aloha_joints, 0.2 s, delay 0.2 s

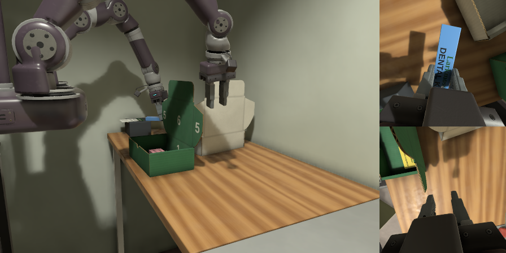R joints 7 31 5 100 22 40 -115, 506 -191 234, 14 23 -96, 99 0 15, 35. L joints 16 39 20 92 30 22 -74, 510 272 117, 22 -13 -97, -52 -85 0, 34. Torso joints 748. Base. Camera 74 -877 323, 44 88 -20, 90 -44 1
[0.274, 0.675, 0.341, 1.607, 0.522, 0.388, -1.298, 0.36, 0.128, 0.543, 0.081, 1.738, 0.387, 0.701, -2.007, 0.37, 0.748, 0.000, 0.000, 0.000]

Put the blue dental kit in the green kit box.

[0.272, 0.686, 0.335, 1.598, 0.513, 0.392, -1.286, 0.34, 0.127, 0.554, 0.079, 1.726, 0.385, 0.706, -2.003, 0.37, 0.748, -0.058, -0.005, 0.010]
